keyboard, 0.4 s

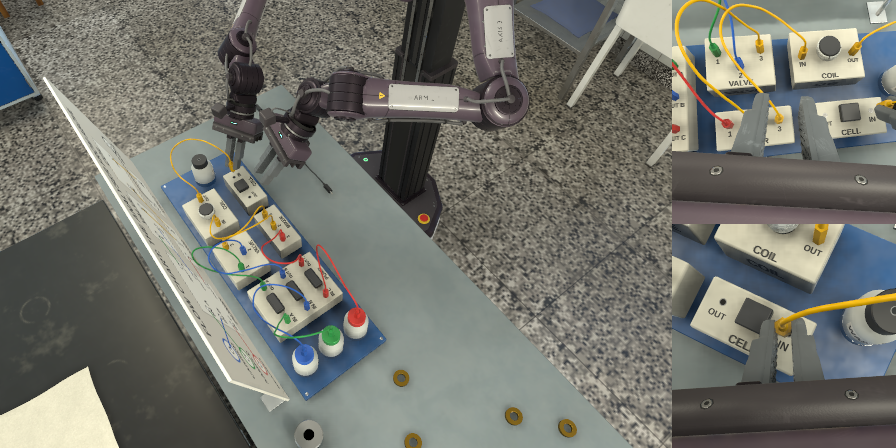R -244 939 753, -22 83 -51, -92 0 40, 11. L -147 827 635, -57 77 -28, -45 0 90, 23. Base. Camera 1046, 1 85 52, 100 -1 0

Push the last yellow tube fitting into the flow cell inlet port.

R> f9 x11 L> d7 s3
